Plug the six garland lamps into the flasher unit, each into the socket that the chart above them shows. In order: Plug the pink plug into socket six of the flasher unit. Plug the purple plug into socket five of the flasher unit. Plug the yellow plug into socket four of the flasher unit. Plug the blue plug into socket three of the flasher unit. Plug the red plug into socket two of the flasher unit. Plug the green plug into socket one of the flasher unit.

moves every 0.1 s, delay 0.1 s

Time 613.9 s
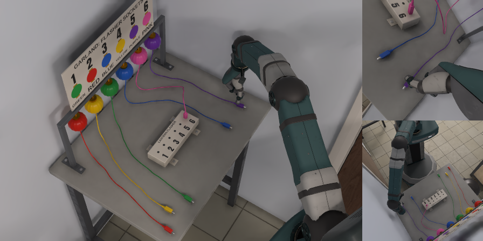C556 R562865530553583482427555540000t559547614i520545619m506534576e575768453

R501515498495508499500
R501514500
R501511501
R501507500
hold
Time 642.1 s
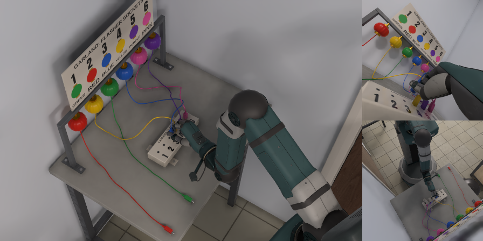C556 R502857486446561558470422555000t541547618i520546620m506534576e546758436

hold
hold
R500503500499500501500
R499506500498500502500
R499508500499500502500
R500509500
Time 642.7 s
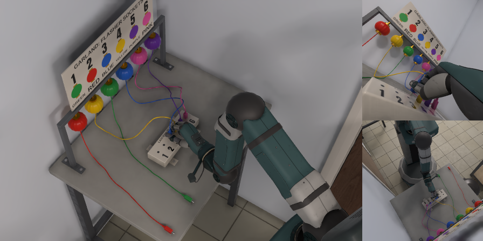C556 R501860487445561558471422555000t541547618i520546620m506534576e545762437

R500510500
R500511500
R499512500
R499514501
hold
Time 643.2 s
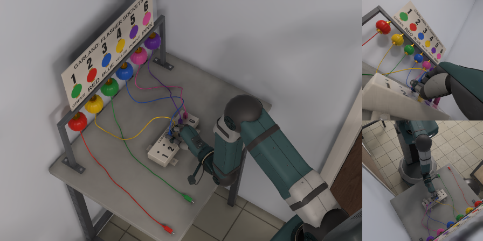C556 R501863487444560558473421555000t541549617i520549621m506534576e544767438

hold
hold
R500504502t492509496i500498499
R501501503t495506498
hold
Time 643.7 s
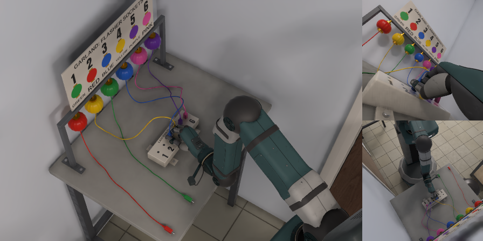C556 R501864487445560558473421555000t542550616i520551622m506534576e544768438

Rt494505499
R500501501i500498500
hold
Rt502496501i500500499
Ri500500499
hold
Rt502496501
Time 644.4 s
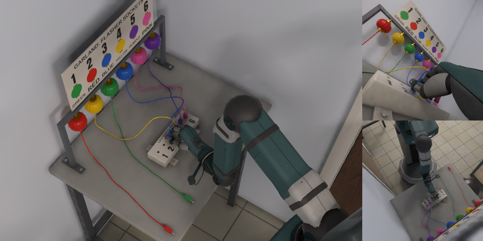C556 R501864487445560558472422555000t545548616i520551621m506534576e544767438

Rt503496501
hold
R500500501500500500500t503499500
Rt503500499
hold
Rt501501500
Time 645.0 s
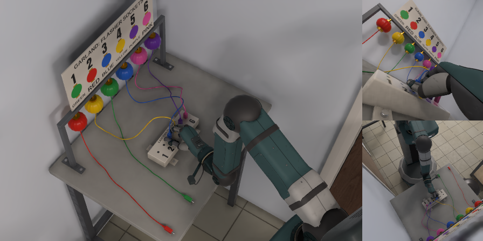C556 R501864488445560558472422556000t550544617i520551621m506534576e544767439

hold
Rt500501500
hold
R501500499t504501500
R506499493
R511497487499500499500
R513493481494500497500t503500499
R512490477488499493500t503500498
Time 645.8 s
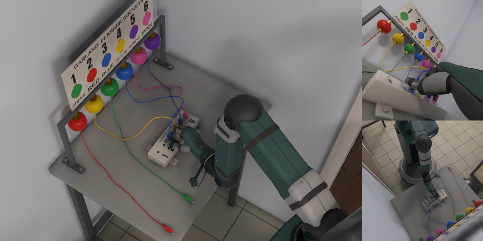C556 R503864485446561557472422556000t554545617i520551621m506534576e545766438

R508485470482498489500t503500498
R504483463478496486500t503500499
R499483454476494484500t503501499
R495485447476493483500
R490488441477491483500
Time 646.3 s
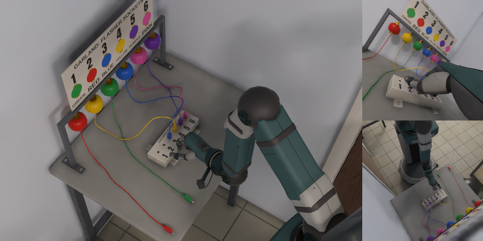C556 R507858467458585531456450575000t558545615i520551621m506534576e551740424

R485492437478489482500
R482496435480487481500
R481500435481486480500
R480505438482487479500
R480508443484488479500
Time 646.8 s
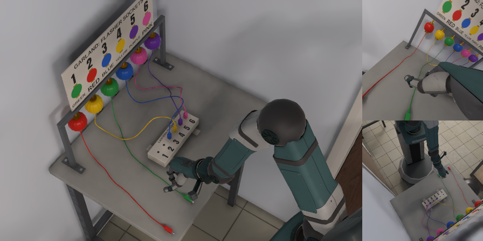C556 R502855434487599491432497574000t560546614i520551621m506534576e557723401

R483510456487491480500
R487511471489495483500
R491509484493498488500
R495506492495500492500
R498503497
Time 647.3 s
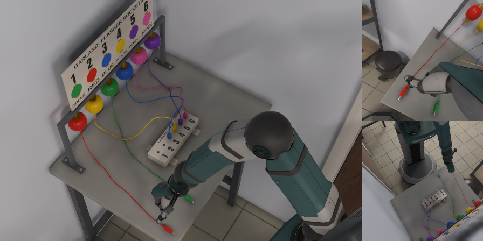C556 R497860414520593470429535561000t560546614i520551621m506534576e549725396

R499501499
hold
hold
Rt496499502i500494499
Rt500499500
hold
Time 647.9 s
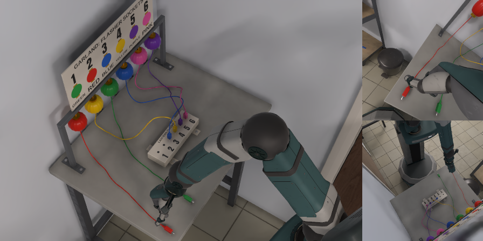C556 R496861413523592468430538561000t559546615i520550621m506534576e548726396

Rt500500499i500498499
Rt500501500
Rt500501500
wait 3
R503508497498500495500
R507516495495499490500
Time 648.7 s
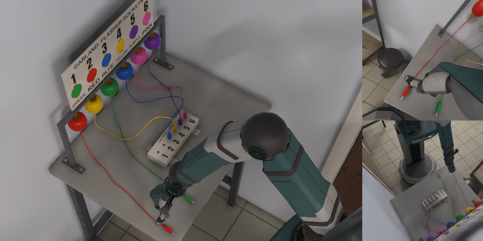C556 R497862413525591467431540560000t559547615i520545620m506534576e547727396

R507520495494500486500
R505520496493500485500
R503518497495500488500
R501515499497500493500
R500511500
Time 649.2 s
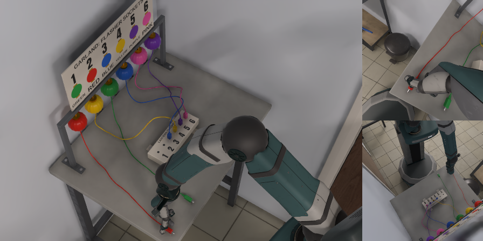C556 R500871411543581459441559555000t559547615i520545620m506534576e539735400

R500507500
R500504500500500500500
hold
hold
hold
Rt481504504
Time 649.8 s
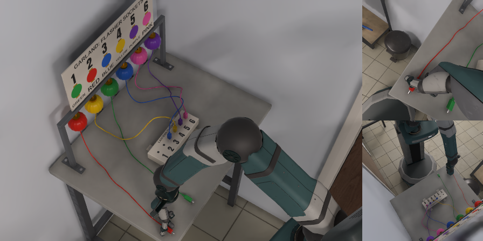C556 R500873411544580459442560555000t559547615i520545620m506534576e536738401

hold
Rt481504503
Rt481503502
Rt481501502
Rt481500502
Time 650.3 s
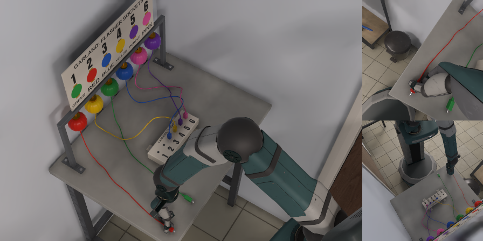C556 R499873411544580459442560555000t543547619i520546620m506534576e536737401

Rt481502501i501499499
Rt482507499
Rt483513496i501498498
Rt484518493i500497498
hold
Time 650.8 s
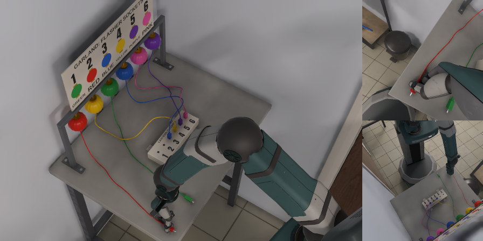C556 R500873411544580459442560555000t542546619i521546620m506534576e536737401

hold
R500494502
R501486504500501501500
R503478510503502506500
R505472517506503512500
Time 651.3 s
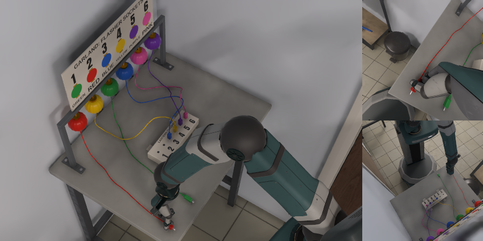C556 R500869412542581459441559556000t542549617i521548620m506534576e538735400

R506469528509505517500
R508470538512507520500
R509473545514508521500
R509477549515508520500
R508482552517508519500
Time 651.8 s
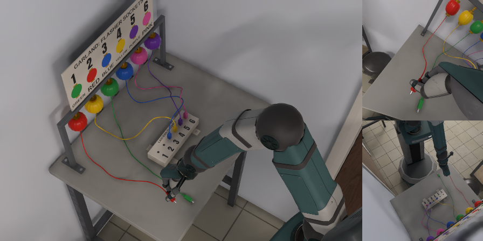C556 R502855430509596474434525571000t542549617i521548620m506534576e556723399

R506486554518508519500
R505490553519508519500
R504495551520507518500
R502499547521505517500
R500503543522504516500
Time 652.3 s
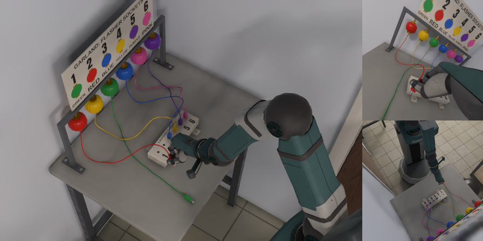C556 R503849457475596508444479580000t542549617i521548620m506534576e561723406

R498507538522503516500
R496510532523502516500
R495513525523501516500
R494516519522501515500
R494517514519500513500
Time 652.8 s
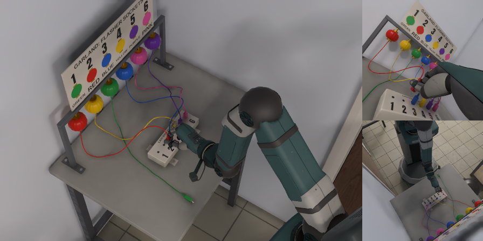C556 R500852475451576544459436565000t542549617i521548620m506534576e550740424

R494517509515500509500
R494516506508500505500
R494514504
R496509503
hold
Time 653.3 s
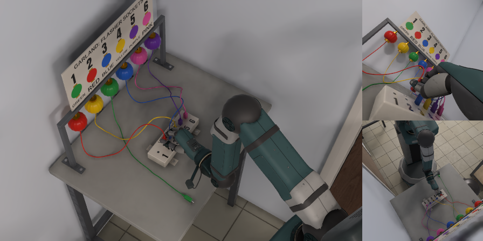C556 R496858480443561555467422553000t542549617i521548620m506534576e543760433

hold
hold
R500502499501500500500
R500505499
R500508499
R500510499
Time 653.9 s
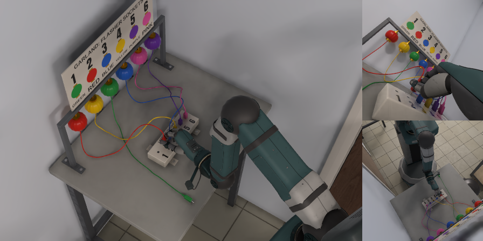C556 R496860480443561556467421552000t542549617i521548620m506534576e542762434

R500510500500500499500
R500511500
R500513500
R499514501
R499512501
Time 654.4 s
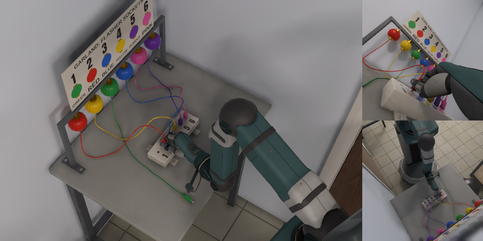C556 R496863480443560556467421551000t542552616i521552622m506534576e541766435

hold
hold
R500504502t496499502i500499500
R501501502t498498502
R501500502t498497502
